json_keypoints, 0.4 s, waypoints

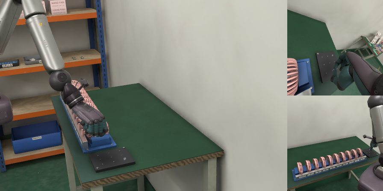R 327 -359 864, 0 1 -100, 42 -91 -1, 0, tips 18 36 106, 20 52 108, 6 44 66, -10 42 59, -21 40 54. Base. Camera -249 -1376 1408, 58 74 -32, 77 -63 -5
{"arm": {"points": [326.1, -360.2, 983.9, 322.4, -350.0, 864.0, 330.7, -368.2, 863.9], "thumb": [17.5, 35.8, 106.2], "index": [19.6, 52.4, 108.0], "middle": [6.3, 43.8, 66.5], "ring": [-9.7, 42.0, 58.8], "little": [-21.0, 40.3, 54.3]}, "base": [0.0, 0.0, 0.000]}

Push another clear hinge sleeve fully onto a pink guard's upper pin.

{"arm": {"points": [347.8, -234.1, 997.7, 343.7, -219.7, 878.2, 352.0, -237.8, 877.4], "thumb": [18.1, 39.5, 104.4], "index": [20.1, 48.9, 106.0], "middle": [6.2, 43.8, 66.4], "ring": [-9.7, 42.1, 58.4], "little": [-20.5, 40.3, 54.6]}}
